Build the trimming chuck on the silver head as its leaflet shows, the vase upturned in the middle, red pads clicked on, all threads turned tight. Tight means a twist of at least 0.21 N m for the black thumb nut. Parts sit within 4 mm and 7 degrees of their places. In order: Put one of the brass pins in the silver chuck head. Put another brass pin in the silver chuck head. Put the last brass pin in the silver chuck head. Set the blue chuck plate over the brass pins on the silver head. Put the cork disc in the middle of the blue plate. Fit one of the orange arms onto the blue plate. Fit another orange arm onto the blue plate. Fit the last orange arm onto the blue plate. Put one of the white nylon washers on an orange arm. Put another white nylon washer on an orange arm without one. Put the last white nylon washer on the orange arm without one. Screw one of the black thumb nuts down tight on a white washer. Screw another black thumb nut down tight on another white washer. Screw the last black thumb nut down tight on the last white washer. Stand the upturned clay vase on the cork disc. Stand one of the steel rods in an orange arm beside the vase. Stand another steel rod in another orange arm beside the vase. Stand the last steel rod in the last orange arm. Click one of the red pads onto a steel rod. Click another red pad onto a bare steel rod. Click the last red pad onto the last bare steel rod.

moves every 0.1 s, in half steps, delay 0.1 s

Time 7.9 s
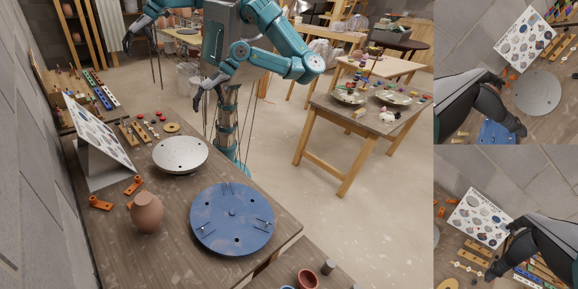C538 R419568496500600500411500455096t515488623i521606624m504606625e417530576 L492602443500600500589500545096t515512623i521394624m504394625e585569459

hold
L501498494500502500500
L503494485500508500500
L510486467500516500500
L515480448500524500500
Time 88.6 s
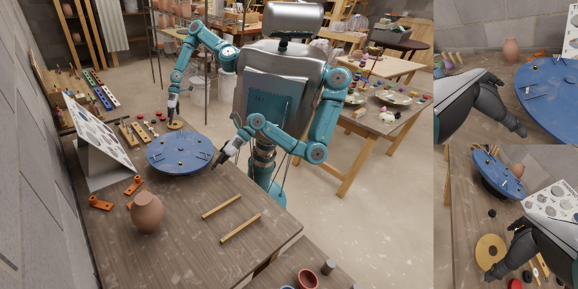C538 R441665520500600500476500403072t515487623i515606624m506544574e473565583 L502655425446583517531500595072t515512623i516394624m506456574e602646428

R500538500
R500534500
R500526500
R500516500
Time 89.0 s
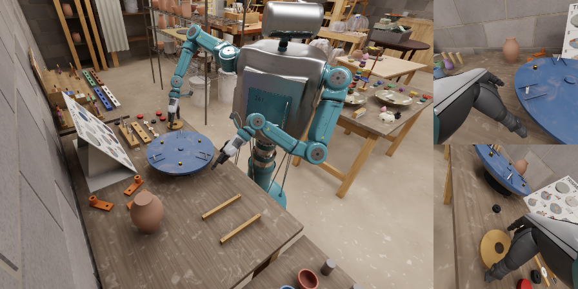C538 R441672520500600500476500403072t515487623i515606624m506544574e471571583 L502655425446583517531500595072t515512623i516394624m506456574e602646428

hold
hold
R500500500
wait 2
Rt500505502i500495502
Rt500511502i500490502
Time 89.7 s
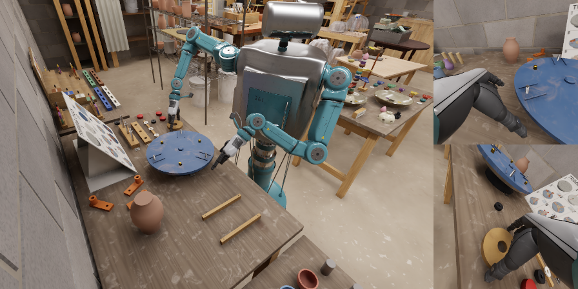C538 R441674520500600500476500403072t515488623i515605624m506544574e470572583 L502655425446583517531500595072t515512623i516394624m506456574e602646428

hold
Rt500506500i500494500
Rt501501501i500498501
Rt500505502i500494502m500500498
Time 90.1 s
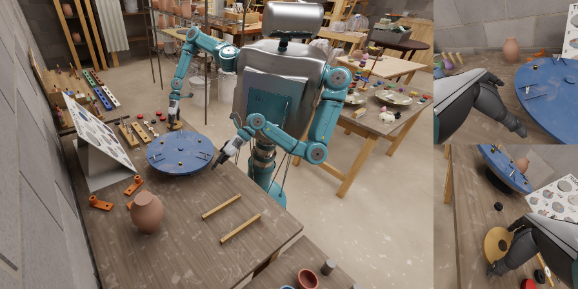C538 R441674520500600500476500403061t515495624i515598625m506544574e470572583 L502655425446583517531500595072t515512623i516394624m506456574e602646428

Rt500511502i500489502m500500497
Rm500500497
Rm500500497
Rm500500497
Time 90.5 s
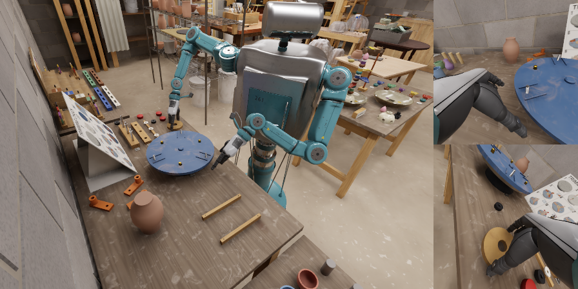C538 R441674520500600500476500403060t515496625i515597626m506544570e470572583 L502655425446583517531500595072t515512623i516394624m506456574e602646428

Rm500500497
Rm500500497
hold
Rm500500497e507508505
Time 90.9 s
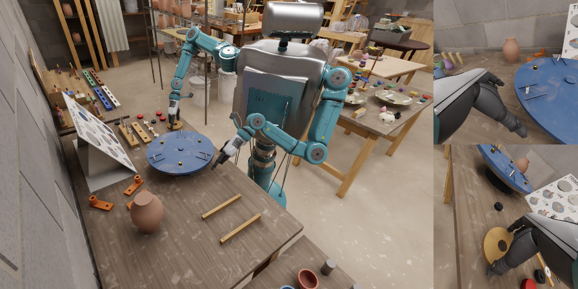C538 R441674520500600500476500403060t515496625i515597626m506544567e470572583 L502655425446583517531500595072t515512623i516394624m506456574e602646428

Re514516512
Rm500500497e516518513
Re520524515
Re525530519 L500500500
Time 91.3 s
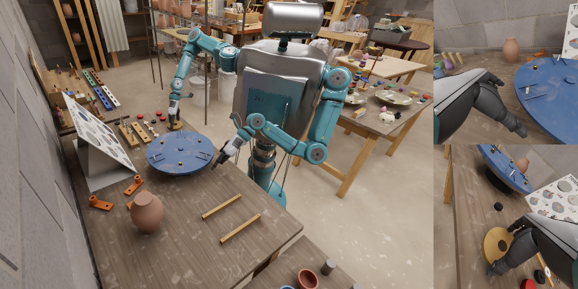C538 R441674520500600500476500403060t515496625i515597626m507544564e474575585 L502655425446583517531500595072t515512623i516394624m506456574e602646428

R502496499t499510502m500501499e522526515 L503500498499502498500
R500486497e515510509 L511496491498504497500
R503474490e508490504 L524496481498506494500
R507458477 L543494464497512490500
